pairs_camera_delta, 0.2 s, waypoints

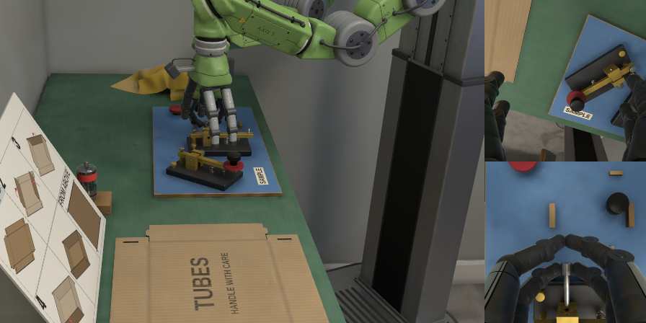R -91 -109 1720, -11 63 77, 99 -1 14, 0, tips 18 -6 146, 18 7 146, -18 14 147, -18 -12 147. L -68 -71 1395, -5 90 43, -45 -41 80, 126, tips 18 74 147, 18 -74 147, -18 -74 147, -18 74 147. Base. Camera 705, 5 -90 -43

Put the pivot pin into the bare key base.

R: position x=+1 y=+1 z=-2 rotation rx=-0.6 ry=+0.1 rz=-0.2 grip=+1 thumb thumb_x=+0 thumb_y=+3 thumb_z=-1 index index_x=+0 index_y=-4 index_z=-2 middle middle_x=+0 middle_y=-6 middle_z=-2 ring ring_x=+0 ring_y=+6 ring_z=-2 | L: position x=-1 y=+0 z=+0 rotation rx=+0.0 ry=+0.0 rz=+0.0 | base forward=+0 left=+0 turn_left=+0.0
